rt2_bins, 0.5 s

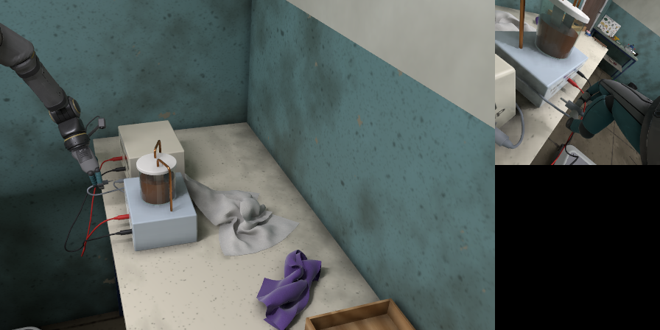R 438 -19 73, 24 3 -97, 8 -100 -1, 2, tips 15 28 90, 15 48 92, 6 38 53. Base. Camera 409 -1261 836, 29 82 -50, 95 -31 4

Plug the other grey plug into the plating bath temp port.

0 130 109 101 128 127 119 255 129 129 127 129 127 127 128 128 128 128 128 128
